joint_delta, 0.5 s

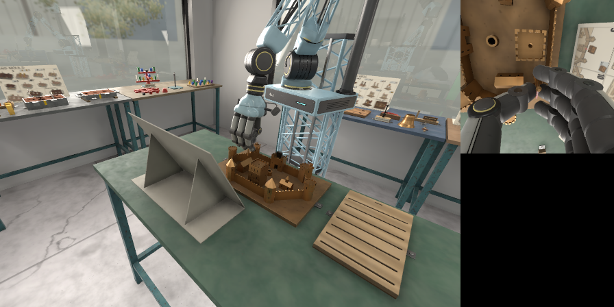R joints -63 32 -42 129 49 26 -34, 533 236 162, 13 5 -99, 95 27 14, 0, tips 0 -12 175, 30 3 176, 0 9 179, -30 7 176. Torso joints 608. Base. Camera 948 794 483, -46 -75 -47, -86 51 3

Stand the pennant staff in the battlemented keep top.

R450517512496508483555500t500505498i500500500m500493497r500500500 B500500500
